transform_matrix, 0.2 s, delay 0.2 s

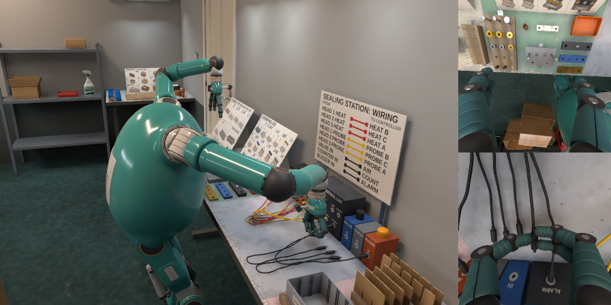R 462 -356 36, 0 -13 -99, -1 99 -13, 4, tips 0 -12 129, 12 8 130, -12 10 130. L 300 360 337, 0 0 -100, 0 -100 0, 126, tips 0 75 145, 12 -74 147, -12 -74 147. Base. Camera -164 -1268 733, 29 89 -34, 95 -31 1
right matrix: -1.000 -0.007 -0.002 0.462 -0.007 0.992 -0.126 -0.356 0.003 -0.126 -0.992 0.036; gripper: 0.004; thumb: 0.000 -0.012 0.129; index: 0.012 0.008 0.130; middle: -0.012 0.010 0.130
left matrix: 1.000 0.002 0.000 0.300 0.002 -1.000 -0.002 0.360 0.000 0.002 -1.000 0.337; gripper: 0.126; thumb: 0.000 0.075 0.145; index: 0.012 -0.074 0.147; middle: -0.012 -0.074 0.147
base: 0.000 0.000 0.000

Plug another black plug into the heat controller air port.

right matrix: -1.000 -0.006 0.013 0.469 -0.006 1.000 -0.017 -0.347 -0.013 -0.017 -1.000 0.108; gripper: 0.000; thumb: 0.000 0.004 0.117; index: 0.012 -0.005 0.123; middle: -0.012 -0.003 0.123
left matrix: 1.000 0.002 0.000 0.300 0.002 -1.000 -0.002 0.360 0.000 0.002 -1.000 0.336
